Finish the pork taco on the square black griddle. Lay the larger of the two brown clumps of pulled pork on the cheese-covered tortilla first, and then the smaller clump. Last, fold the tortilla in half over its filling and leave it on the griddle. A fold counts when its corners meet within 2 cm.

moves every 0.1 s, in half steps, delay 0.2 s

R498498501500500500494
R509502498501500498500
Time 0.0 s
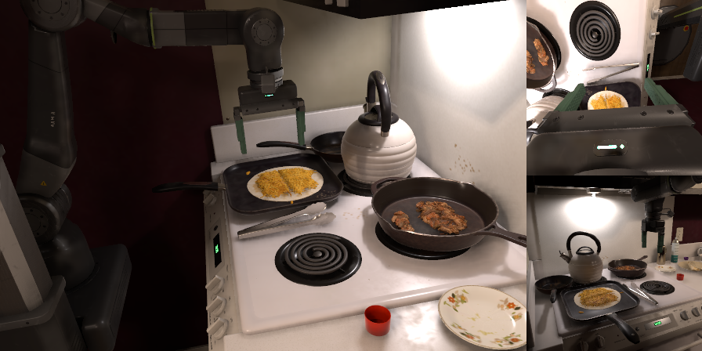C526 R496584453500600500401500486110e405503454

R526508495500500494479
R550514492502502488500
R574522489503502482463
R591526483503502478500
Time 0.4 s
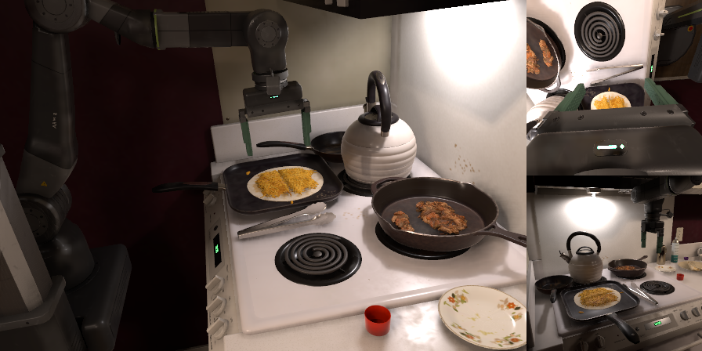C526 R500585452503600500401503486104e407504454

R599528482503502476485
R601528483503502476500
R599532482501502475487
R597540483501502475500
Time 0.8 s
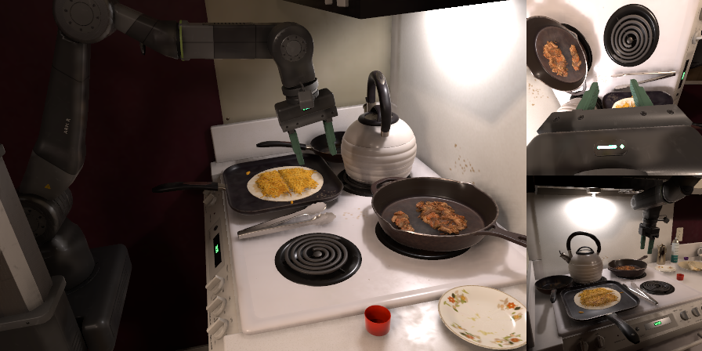C526 R524592448521598503403521489058e422511453

R592548486503502478497
R574560489503502484500
R550574494501500490500
R529570500500500494500
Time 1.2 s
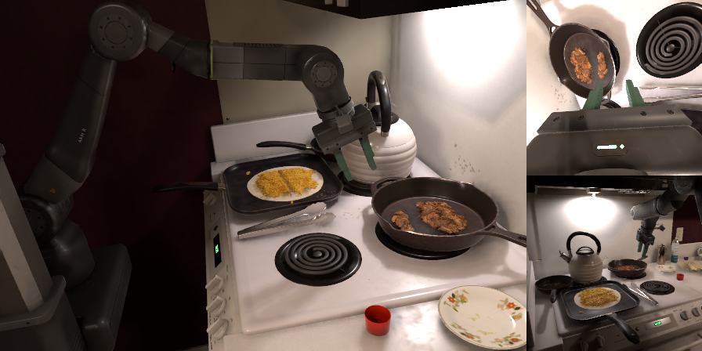C526 R542601445534594504406534490042e432518452

R513554504
R503530503
R499510502
hold
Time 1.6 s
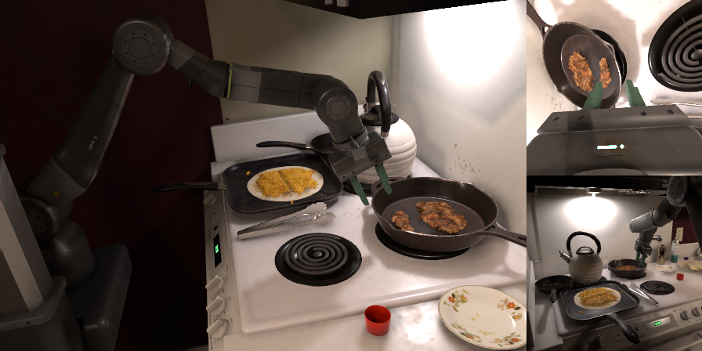C526 R548615444537593504408537491042e440526452

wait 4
R495496503
hold
hold
hold
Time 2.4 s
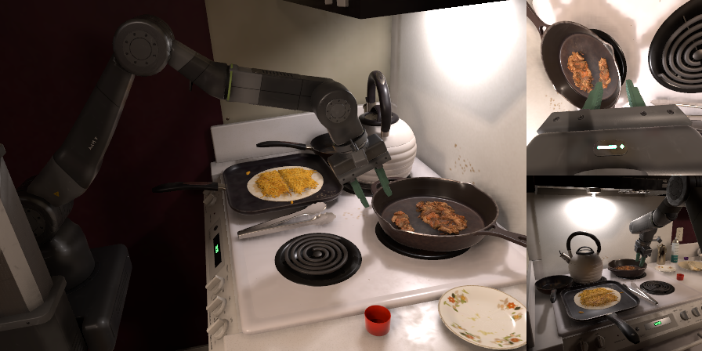C526 R548616445537593504408537490042e440526453

R491508508
R488520513
R492532514
R500542513
R508546509
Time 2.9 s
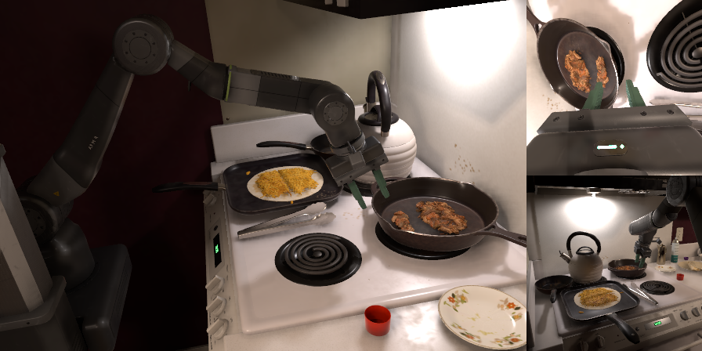C526 R547619446537593504408537490042e441526454

R513544504
R512536502
R508528502
R504514501
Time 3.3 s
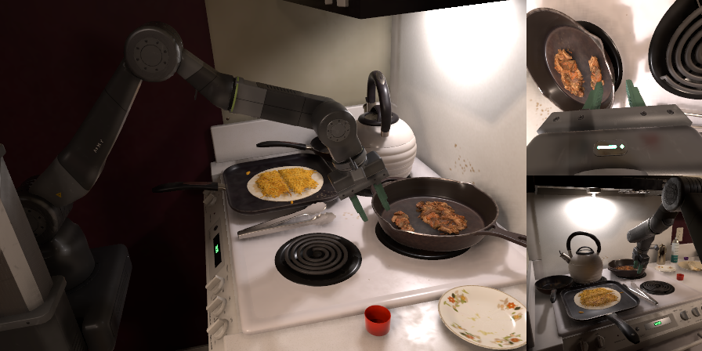C526 R549628448537593504408537490042e445530454

hold
hold
R498496501500500500460
R498498501500500500460
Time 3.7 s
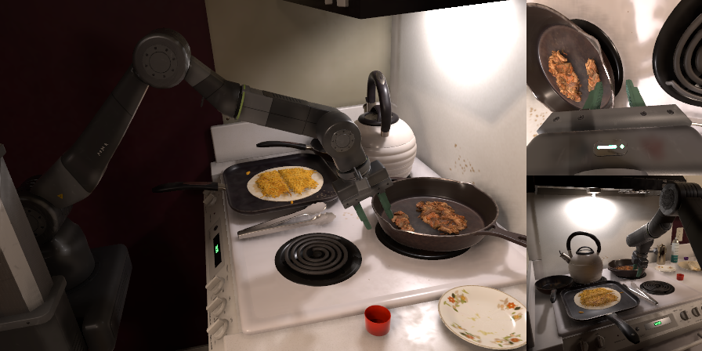C526 R550632448537593504408537490042e447533455

R499498502500500500460
R498498501500500500467
R498498501
hold
